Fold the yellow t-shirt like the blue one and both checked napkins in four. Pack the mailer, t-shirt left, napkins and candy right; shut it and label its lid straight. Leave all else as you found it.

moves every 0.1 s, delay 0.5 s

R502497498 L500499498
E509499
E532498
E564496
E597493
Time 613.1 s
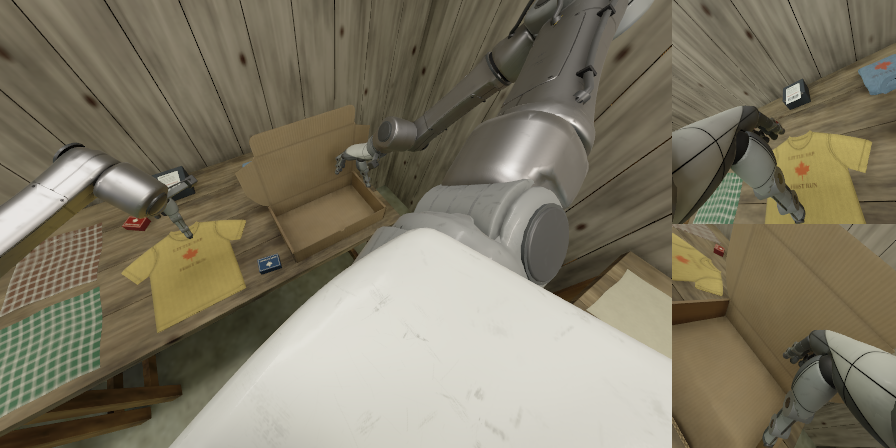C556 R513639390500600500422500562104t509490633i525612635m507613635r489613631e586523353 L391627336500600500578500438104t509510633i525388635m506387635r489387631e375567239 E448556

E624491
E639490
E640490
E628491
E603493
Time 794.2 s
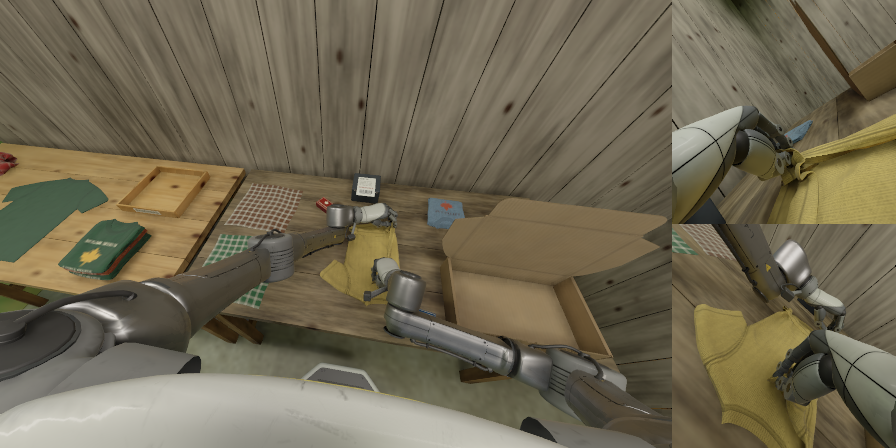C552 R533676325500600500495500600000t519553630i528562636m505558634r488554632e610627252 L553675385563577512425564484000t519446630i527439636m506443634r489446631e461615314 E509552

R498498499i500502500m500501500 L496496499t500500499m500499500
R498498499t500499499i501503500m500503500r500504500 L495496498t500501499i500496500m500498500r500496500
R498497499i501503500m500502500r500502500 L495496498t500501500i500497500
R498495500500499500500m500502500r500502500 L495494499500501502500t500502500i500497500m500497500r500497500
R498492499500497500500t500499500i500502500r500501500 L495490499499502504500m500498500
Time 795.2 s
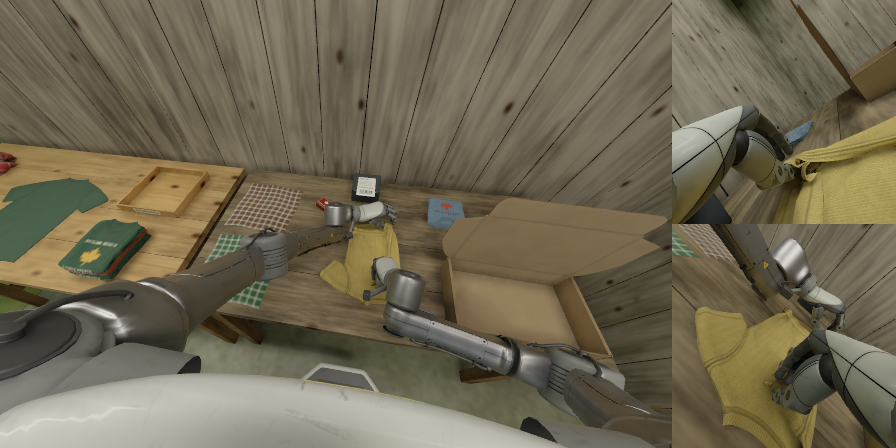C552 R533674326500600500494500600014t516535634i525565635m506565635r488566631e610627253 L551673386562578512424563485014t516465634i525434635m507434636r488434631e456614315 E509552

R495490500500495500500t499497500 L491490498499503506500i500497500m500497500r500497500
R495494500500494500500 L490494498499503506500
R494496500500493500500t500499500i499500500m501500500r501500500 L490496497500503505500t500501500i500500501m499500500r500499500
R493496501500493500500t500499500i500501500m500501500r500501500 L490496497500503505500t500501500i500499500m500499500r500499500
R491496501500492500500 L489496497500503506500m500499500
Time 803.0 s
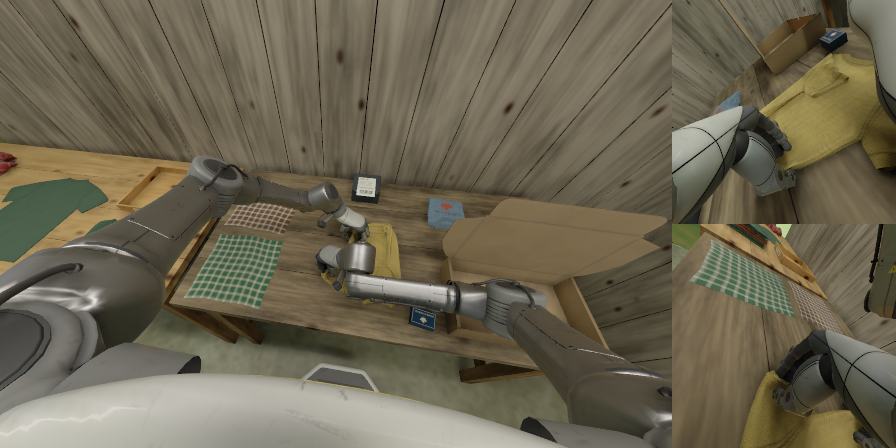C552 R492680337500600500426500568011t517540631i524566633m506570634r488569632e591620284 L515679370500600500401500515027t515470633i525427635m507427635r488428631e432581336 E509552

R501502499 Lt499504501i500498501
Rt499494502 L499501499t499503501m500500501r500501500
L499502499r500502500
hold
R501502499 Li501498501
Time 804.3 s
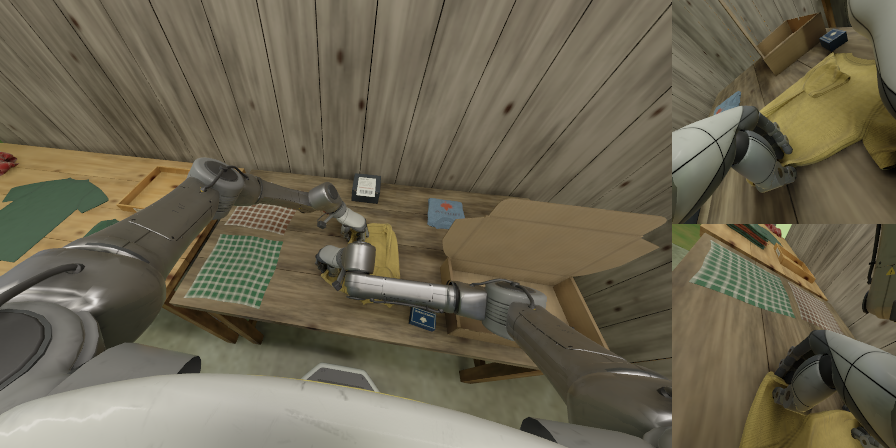C552 R492680337500600500426500568015t516537633i525568635m506569635r488567632e591620285 L515680370500600500401500515019t516468634i525433635m507431635r488432631e433582336 E509552

Rt502521491i499488496m500494497r500499500 L499501499t501483492i499510496m500506498r500501500
Rt501519491m500494498r500499500 Lt501484493r500501500
R500501499t501517492r500498500 Lt501486494i499510497m500504499r500502500
Rt501514494i498489497m500497500r500498500 L499502499t500489496i499509498m500502500
R501502499t500510496i498492497r500498500 Lt500492497i499507498r500502500
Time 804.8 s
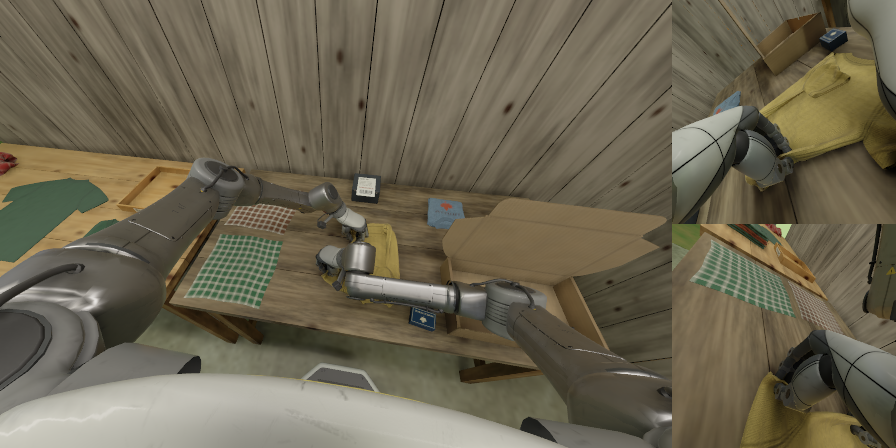C552 R492680337500600500426500568002t518545631i524562633m506566634r488564632e591620284 L515680370500600500401500515001t518454631i524438633m506435633r488436631e433582336 E509552

Rt500506498i499494498m500499500r500498500 Lt499495499i500505499m500500501r500502500
Rt499503500i499496499r500498500 Lt499498500i500503499
Rt499503499m500499500 Lt499498499i500504499
Rt500509497i499493498m500498500 Lt500495499i499505499m500501500r500501500
Rt501513495i499490497m500496499 Lt500492497i499506498m500502499
R501502499t502523488i498484493m499493497 Lt501482492i498512495m500505498r500501500
Rt503528485i497481491m499492496r500499500 Lt503473486i498518493m499508497r500501500
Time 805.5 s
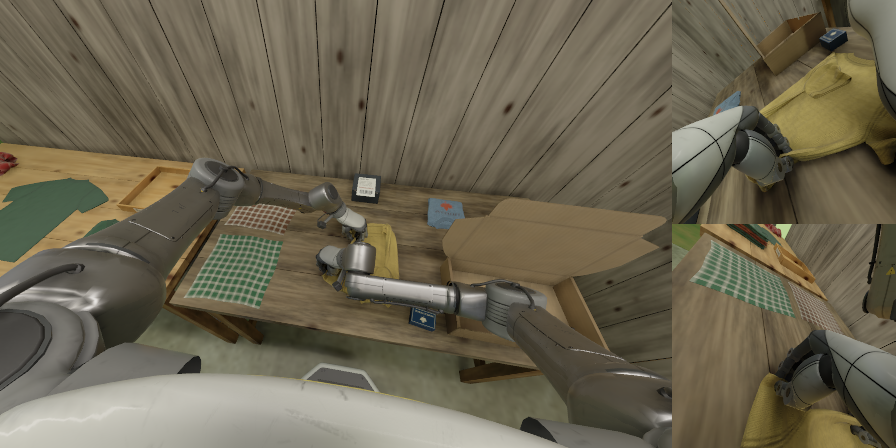C552 R492680337500600500426500568000t518546631i525561634m507562634r488560632e591620284 L515680371500600500401500515000t518453631i524438634m507438634r488439632e433582336 E509552

R500502499t503529484i496480491m500492496 Lt503471484i498520492m499508497
Rt503529484m500492497 Lt503470483i497520491r500501500
Rt503529484 L499502498t503470483i495521491m500507497r500502500
Rt503529484i501478490r500499500 Lt503470484
Rt503530484 Lt503470483m500507497
Rt503530484 Lt503470483i500523490r500501500
Rt503530484 Lt504470483m500507497
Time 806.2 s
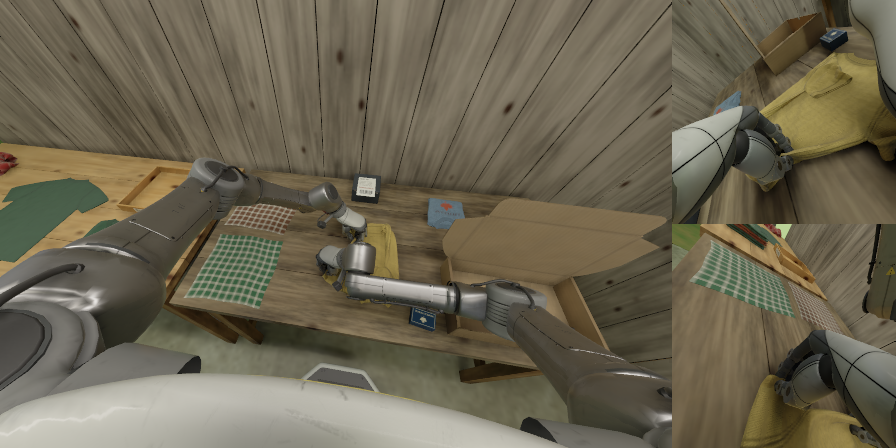C552 R492680337500600500426500568000t518547631i522562635m506560633r488559632e591620284 L515680371500600500401500515000t518451631i527439635m506441633r488441632e433582336 E509552

Rt503530484i503477490 Lt503470483
Rt503530484m500493497 Lt503470483m500508496r500501500
Rt503530484 Lt503470483
Rt503530484r500499500 Lt503470483
Rt503530483 Lt503470483
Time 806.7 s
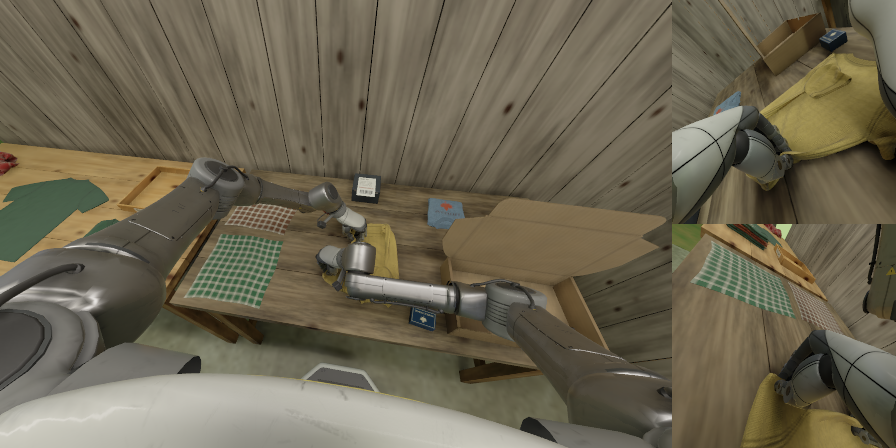C552 R492680337500600500426500567000t518547631i518562635m506559633r488558632e591620285 L515680371500600500401500515000t519450631i525437635m506442633r488443632e433582336 E509552

Rt503530483 Lt503470483
Rt503530483m500492496 Lt503470483
Rt503530483 Lt503470483
R500502499t503530483 Lt503470483
R499499499t503530483 L497500498t503470483
R497497499t503530483 L496497498t503470483
R496494500t503530483i501475489 L495495499t503470483
R495491500t503530483 L495493499t503470483i493522490r500501500
R495491499t503529483 L495492498t503470483
R494493499t503530483r500499500 L494493498t503470483m500509496
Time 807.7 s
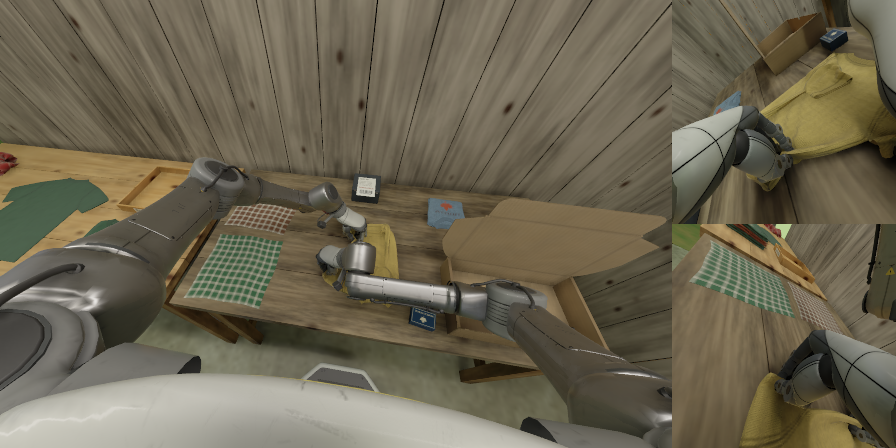C552 R492680337500600500426500568000t518548631i520563635m506559634r488557632e591620284 L515680371500600500401500515000t519450631i528439635m506442634r488444632e433582336 E509552

R493495499t503530483m500491496 L493495499t503470483
R492497500t503530483 L492497500t503470483i491520491
R490499500t503530483 L491499500t503470483r500501500
R489499500t503530483 L490499500t503470482i492522490m499510495
R489499500t503530483 L489499500t503470482i494524489
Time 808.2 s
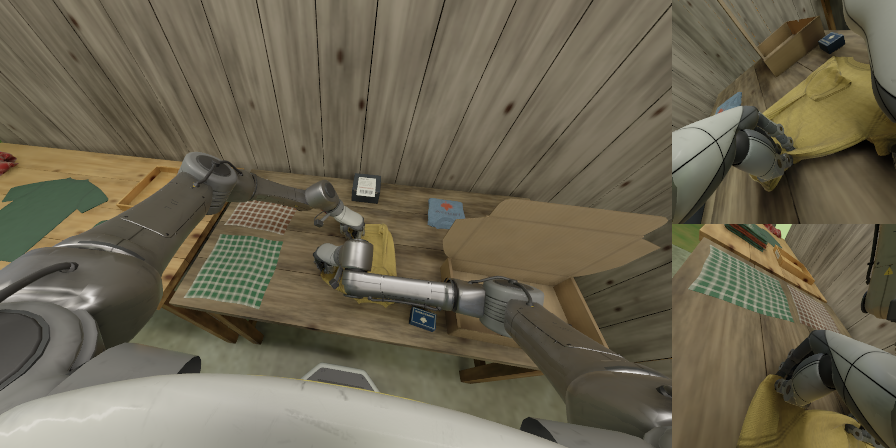C552 R490677337500600500426500568000t519549631i523563636m506559634r488557632e590619285 L513677370500600501401500515000t519449631i530440635m506441634r488444632e430579336 E509552

R488499500t503530483 L489499500t503470482
R487500500t503530483 L488499500t503470482
R486499500t503530483 L488499500t504470482
R486499500t503530483 L487499500t504470482
R485499500t503530483 L487499501t504470482
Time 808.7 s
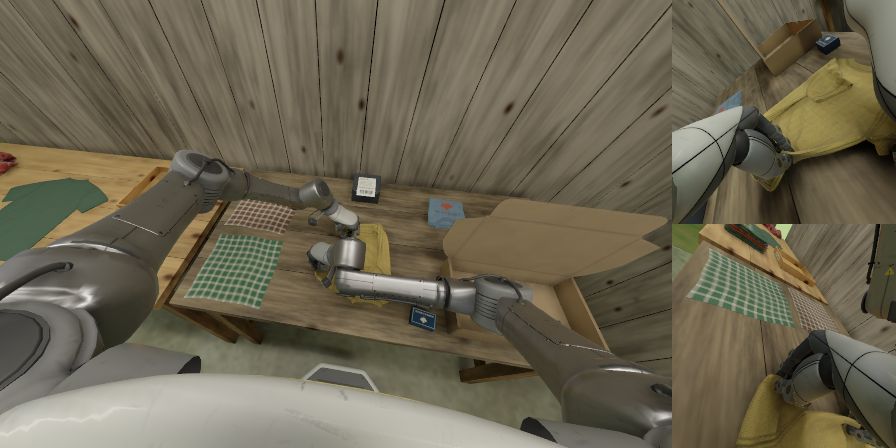C552 R484676337500600500426500568000t519549631i523563636m506559634r488556632e585620287 L508676370500600500401500515000t519449632i526438636m506441634r489445632e426578336 E509552

R485499500t503530483 L487500501t504470482
R486499500t503530483 L487500500t504470482
R486499500t503530483 L487499500t504470482
R486499500t503530483 L488499500t504470482
R487499499t503530483e488498505 L489499501t504470482
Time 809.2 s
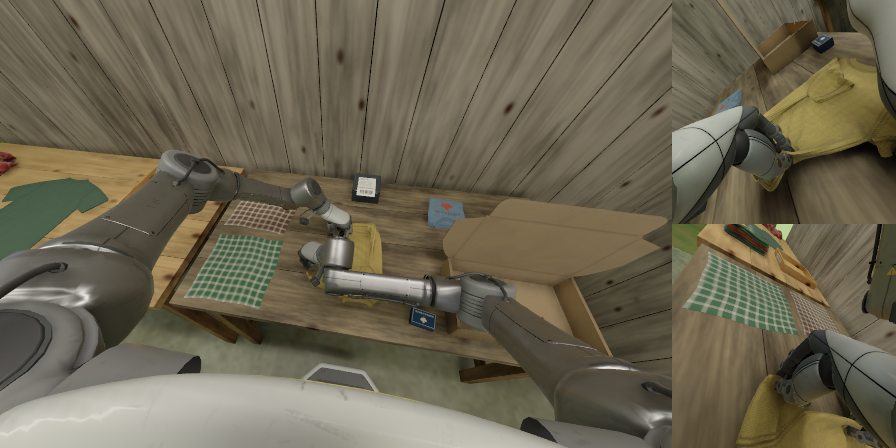C552 R477676338500600500426500568000t519549631i523563636m506559634r488556632e579621289 L501676371500600501401500515000t519449632i527438636m506441634r489445632e421578335 E509552

R489499499t503530483 L490499501t504470482
R490499500t503530483 L492499500t504470482
R492499500t503530483 L494499499t504470482
Rt503530483 L497499499t504470482
Rt503530483 Lt504470482
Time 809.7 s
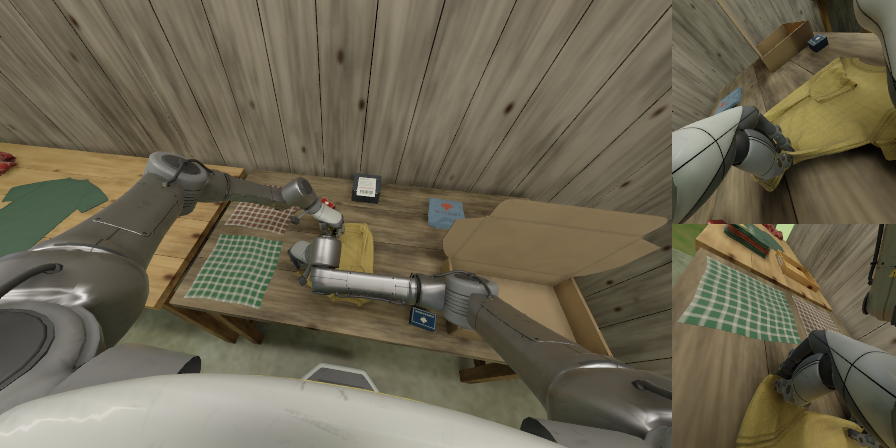C552 R469676339500600500426500568000t519549631i523563636m506559634r488556632e571621290 L494676372500600500401500515000t519449632i527438636m506441634r489445632e416577334 E509552

Rt503530483 Lt504470482
Rt503530483 Lt504470482
Rt503530483 Lt504470482
Rt503530483 Lt504470482
Rt503530483 Lt504470482
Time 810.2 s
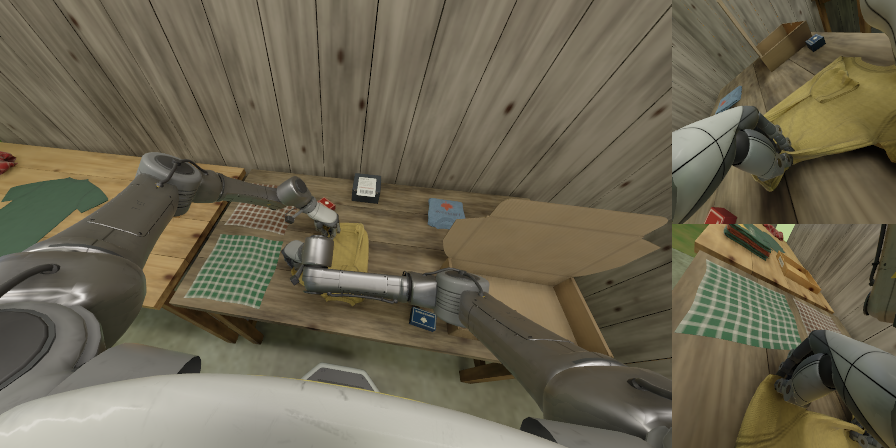C552 R465676339500600500426500568000t519549631i523563636m506559634r488556632e567621291 L490676373500600500401500515000t519449632i527438636m506441634r489445632e413577333 E509552

R501498499t503530483 L500498499t504470482
R503495498500499501500t503530483 L501496499t504470482
R504492498501498501500t503530483 L501494499500500501500t504470482
R505490498501498501500t503530483 L501492499t504470482
R506489497501498502500t503530483 L501492499500500501500t504470482
R507489497501497502500t503530483 L501492499t504470482
R508488497501497501500t503530483 L502491499500500501500t504470482
R508488498501497501500t503530483 L502491498500500502500t504470482
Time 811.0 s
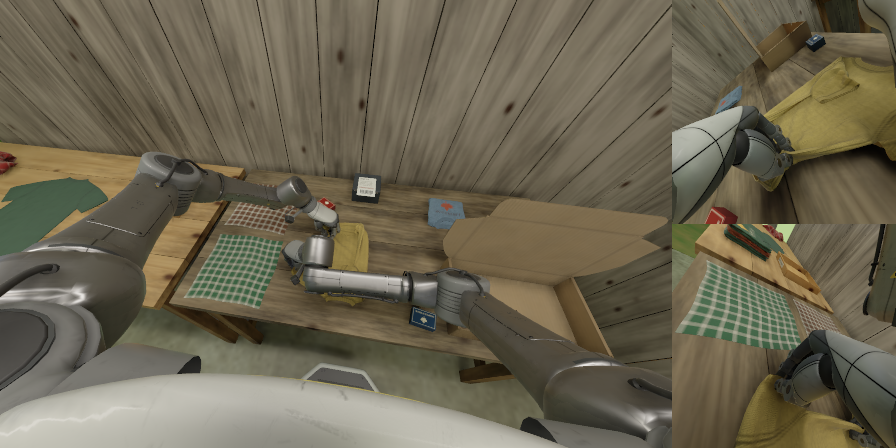C552 R465675339500600500426500567000t519549631i523563636m506559634r488556632e568621291 L490676373500600500401500515000t519449632i527438636m506441634r489445632e413577333 E509552

R509488497501496502500t503530483 L502491498t504470482
R510488496501496502500t503530483 L502491499t504470482
R512490497501496502500t503530483 L501492499500500501500t504470482
R512491497501496502500t503530483 L502493499500500502500t504470482
R513492497502495502500t503530483 L503494499501500502500t504470482
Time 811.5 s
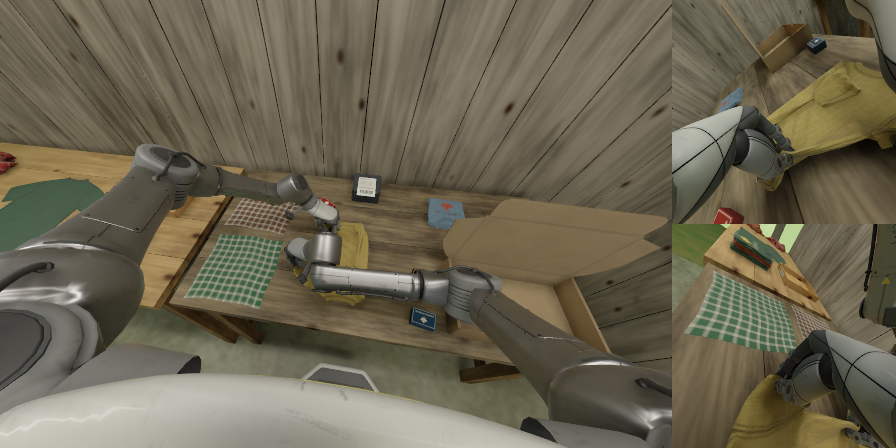C552 R468669338497600502423497564000t519549631i523563636m506559634r488556632e573619292 L491672373498600500401498515000t519449632i527438636m506441634r489445632e413573334 E509552

R514493496502495503500t503530483 L504494499501500503500t504470482
R515494496502494505500t503530483 L504495499501500504500t504470482
R518495496502493505500t503530483 L507495497501500505500t504470482
R520496496502493505500t503529483e527489497 L509495497500500505500t504470482
R520496495503493506500t503529483e527488497 L511495497500500505500t504470482
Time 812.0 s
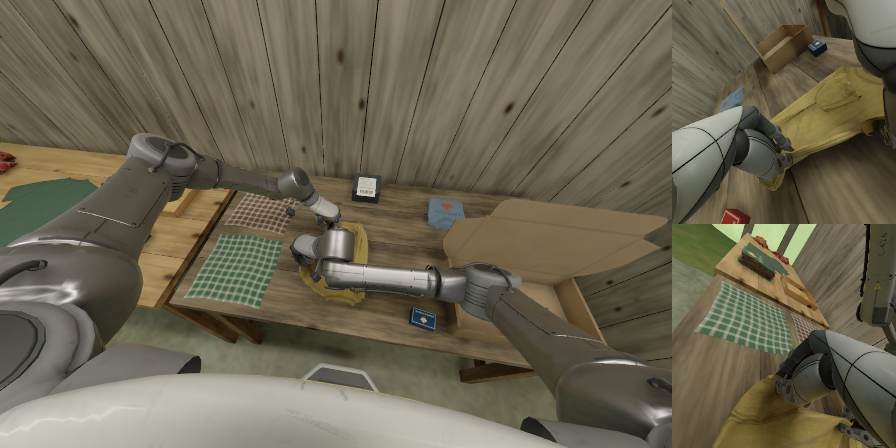C552 R473664337493600504419492558000t519549631i523563636m506559634r488556632e581616293 L491668373495600500401495515000t519449632i527438636m506441634r489445632e413568336 E509552

R520497495503493506500t503529483 L511496497501500506500t504470482
R521497496502493506500t503529483 L512497496501500506500t504470482
R521497496502493505500t503529483 L512497497501500505500t503470482
R519498496502493505500t503529483 L512498497501500505500t503470482
R518499496502494506500t503529483 L511498497501500505500t503470482
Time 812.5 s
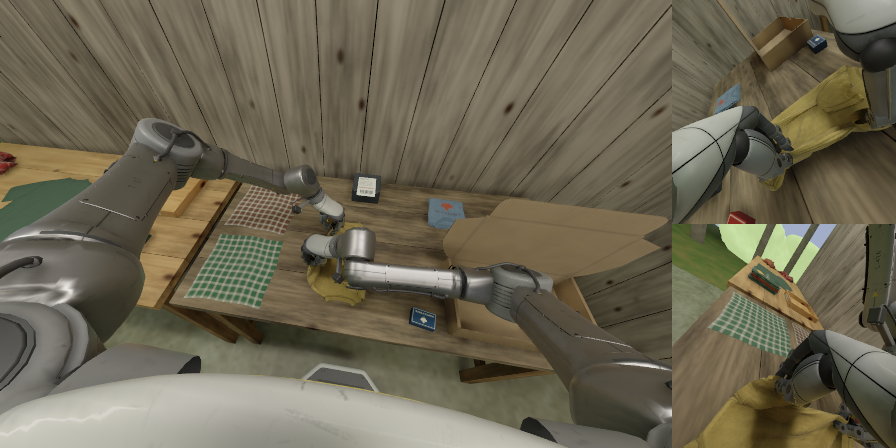C552 R481661335485599507413483547000t519549631i523563636m506559634r488556632e594613290 L493666372488599502402488515000t519449632i527438636m506441634r489445632e418563338 E509552

R518500497502494506500t503529483 L511499497501500505500t503470482
R517503496501494505500t503529483 L511501497501500505500t503470482m500511495
R515505497501495505500t503529483 L510502498501500504500t503470482
R514507497501495505500t503529483 L510504498501500504500t504470482
R514509497501495504500t503529483 L510505497501500504500t504470482
